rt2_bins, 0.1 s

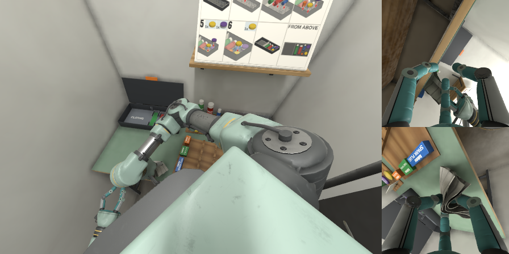R 389 -83 901, 27 -38 -89, 47 85 -22, 4, tips 0 -11 143, 8 5 143, -10 4 143. L 439 112 812, 66 -75 0, 66 58 49, 33, tips 0 25 147, 21 -12 147, -22 -12 147. Base. Head -42 52. Camera 81 -49 1539, 45 -41 -79, -67 -74 0

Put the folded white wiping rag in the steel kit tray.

0 130 125 133 132 128 126 230 128 128 128 128 128 128 128 128 128 128 128 128 128 128 128 195 128 128 128 128 128 128 128 128 128 128 128 128 128 128
